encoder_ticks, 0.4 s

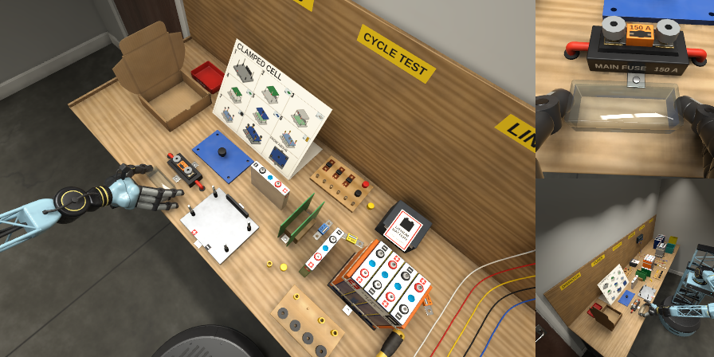R joints -24 73 -61 112 27 8 152, 617 -434 819, 0 -80 -60, -100 0 0, 100, tips 0 -63 176, 30 95 176, 0 61 178, -30 96 176. Torso joints 470. Base. Camera 75 -357 1712, 29 -35 -89, -71 -70 4
1770,2884,1358,3322,2352,2143,3779,100,0,-63,176,30,95,176,0,61,178,-30,96,176,470,0,0,2048

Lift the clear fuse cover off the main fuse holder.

1773,2884,1363,3321,2355,2140,3779,86,0,-24,170,30,96,176,0,3,164,-30,96,176,469,0,0,2048
